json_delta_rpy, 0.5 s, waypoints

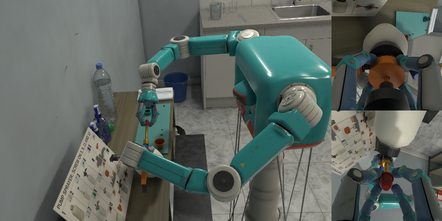R 512 20 281, 12 71 -70, -85 43 29, 28, tips 0 -20 123, 20 0 123, 0 20 123, -21 0 123. L 532 138 196, -7 -71 -70, 64 -57 51, 44, tips 0 28 122, 29 0 122, 0 -29 122, -29 0 122. Base. Camera 431 1061 981, 0 -85 -53, -100 5 -8

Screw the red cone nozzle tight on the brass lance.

{"right": {"position": {"x": -0.3, "y": 0.0, "z": 1.0}, "rotation": {"roll": -23.6, "pitch": -34.2, "yaw": 49.5}, "grip": 0.18, "thumb": {"thumb_x": 0.0, "thumb_y": 5.0, "thumb_z": 0.0}, "index": {"index_x": -4.0, "index_y": 0.0, "index_z": 0.0}, "middle": {"middle_x": 0.0, "middle_y": -4.0, "middle_z": 0.0}, "ring": {"ring_x": 4.0, "ring_y": 0.0, "ring_z": 0.0}}, "left": {"position": {"x": 0.0, "y": 0.3, "z": 1.7}, "rotation": {"roll": -0.4, "pitch": 0.0, "yaw": 0.0}, "grip": 0.23, "thumb": {"thumb_x": 0.0, "thumb_y": -29.7, "thumb_z": -17.3}, "index": {"index_x": -41.0, "index_y": -2.0, "index_z": -27.0}, "middle": {"middle_x": 4.0, "middle_y": 42.0, "middle_z": -27.0}, "ring": {"ring_x": 40.0, "ring_y": -2.0, "ring_z": -27.0}}}
